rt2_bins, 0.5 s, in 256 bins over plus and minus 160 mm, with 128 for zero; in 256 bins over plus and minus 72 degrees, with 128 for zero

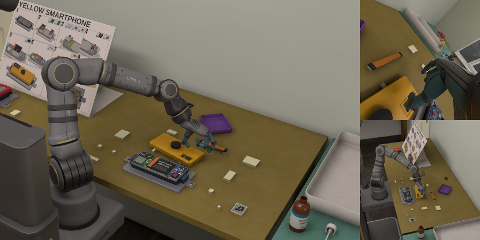R 390 -223 49, 2 -4 -100, 14 -99 4, 38, tips 13 5 96, 13 74 96, 6 37 62. Base. Camera -823 -794 991, 75 40 -53, 50 -87 6

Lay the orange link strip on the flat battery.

0 158 111 126 129 130 186 137 128 128 128 128 128 128 128 128 128 128 128 128
